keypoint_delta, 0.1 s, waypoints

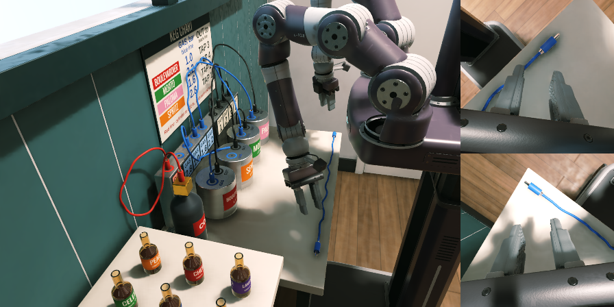R 349 572 1219, 20 97 14, 44 4 -90, 34. L 181 636 700, 21 91 -36, -94 10 -31, 34. Base. Camera 740, -4 54 84, 100 7 0

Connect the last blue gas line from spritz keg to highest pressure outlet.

R496527489517494510528490516 L510511508486490484489493473 B500500500
